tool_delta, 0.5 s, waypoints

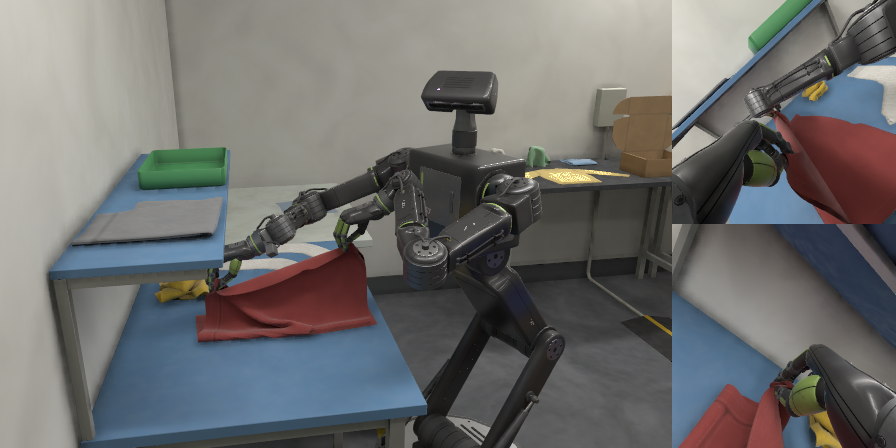R -320 625 1390, -40 92 -5, -90 -40 -14, 0, tips 17 43 122, 23 56 127, 9 54 127, -12 47 121, -27 49 109. L 24 540 1445, -24 97 1, 97 24 -1, 0, tips 14 -58 116, 26 -59 125, 3 -54 123, -12 -53 122, -28 -55 109. Base. Camera 1574, 0 31 95, 100 1 0

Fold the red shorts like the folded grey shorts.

R498500500500500500500t503535479i496471486m496486491r500500500l500500500 L502500499500500500500t506481486i493523489m501507496r500500500l500500500 B500500500
